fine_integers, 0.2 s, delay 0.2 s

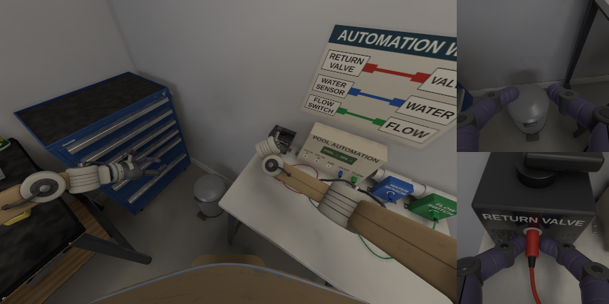R 604 -231 56, 65 -42 -63, -54 -84 0, 12, tips 0 -15 146, 0 14 146. L 467 279 91, 63 -54 -56, -64 -76 0, 28, tips 0 22 146, 0 -22 147. Base. Head 0 49. Camera 95 3 592, 66 0 -75, 0 -100 0
60389,-23069,5587,25333,-7380,11990,1153,0,-1462,14585,0,1351,14588,46737,27907,9065,23675,-8628,12580,2775,0,2249,14605,0,-2185,14654,0,0,0,5,8492

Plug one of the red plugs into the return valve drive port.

58241,-22210,8221,25433,-6907,12308,1887,0,-1879,14572,0,1750,14577,46827,27856,9041,23681,-8629,12571,2797,0,2334,14607,0,-2247,14648,10,-3,-1,-3,8492
